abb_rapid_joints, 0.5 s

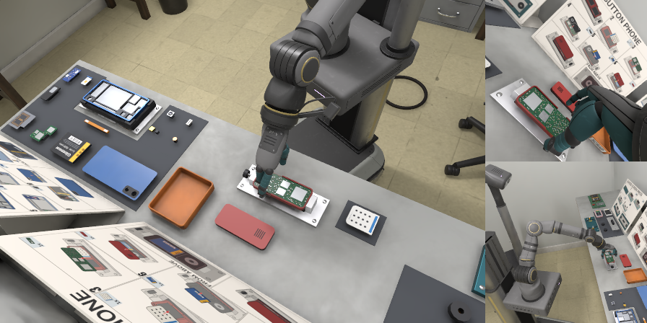R joints 93 -37 113 100 50 33 -20, 487 285 54, 0 0 -100, 93 36 0, 48, tips 13 -2 103, 13 79 104, 5 37 62. Torso joints 468. Base. Camera 696 548 626, -28 -48 -83, -79 61 -9
MoveAbsJ [93.2,-37.2,112.5,99.7,49.9,33.1,-20.4], vmax, fine, tool0;
g_MoveTo 47.8;
Set_thumb [12.6,-2.5,103.5];
Set_index [12.6,79.2,104.0];
Set_middle [5.0,36.7,62.5];
Set_torso [467.7];
Set_base [0.0,0.0,0.0];

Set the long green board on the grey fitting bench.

MoveAbsJ [93.7,-37.5,113.4,100.0,50.6,32.3,-20.9], vmax, fine, tool0;
g_MoveTo 31.3;
Set_thumb [12.2,8.8,93.6];
Set_index [12.7,68.7,93.4];
Set_middle [5.0,36.8,61.4];
Set_base [0.1,0.1,0.0];
